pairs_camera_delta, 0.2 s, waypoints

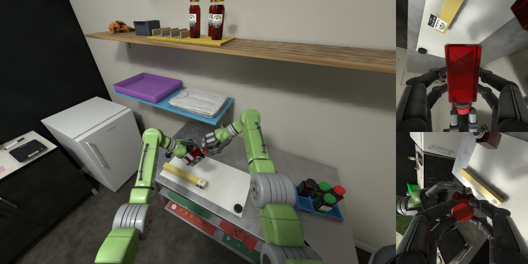R 40 83 736, -72 55 43, 69 50 52, 20, tips 19 -17 145, 18 19 146, -18 21 145, -18 -17 146. L -9 123 764, 72 40 56, -14 -72 68, 46, tips 19 31 146, 18 -31 146, -18 -30 146, -18 32 147. Base. Camera 830, 0 -76 -65

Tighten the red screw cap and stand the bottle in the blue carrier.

R: position x=+0 y=+0 z=+0 rotation rx=-0.7 ry=+0.5 rz=+0.4 grip=-14 thumb thumb_x=-1 thumb_y=+21 thumb_z=-10 index index_x=+2 index_y=-29 index_z=-14 middle middle_x=+2 middle_y=-31 middle_z=-16 ring ring_x=+2 ring_y=+27 ring_z=-13 | L: position x=-1 y=-1 z=+0 rotation rx=+0.5 ry=-1.0 rz=-0.8 grip=-14 thumb thumb_x=+0 thumb_y=-7 thumb_z=-1 index index_x=+0 index_y=+10 index_z=-2 middle middle_x=+0 middle_y=+10 middle_z=-2 ring ring_x=+0 ring_y=-11 ring_z=-3 | base forward=+0 left=+0 turn_left=+0.0
